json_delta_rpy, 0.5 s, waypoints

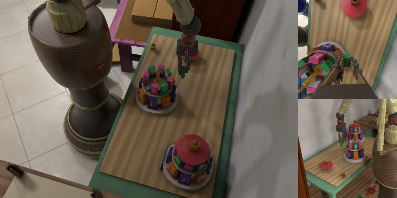R 543 240 961, 0 0 -100, 80 60 1, 19. Base. Camera 956 -513 1986, -35 42 -84, 76 65 0

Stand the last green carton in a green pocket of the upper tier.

{"arm": {"position": {"x": -45.4, "y": -84.4, "z": 116.5}, "rotation": {"roll": -0.4, "pitch": 0.3, "yaw": 15.3}, "grip": 0.13}, "base": {"forward": 0.0, "left": -0.1, "turn_left": 0.0}}
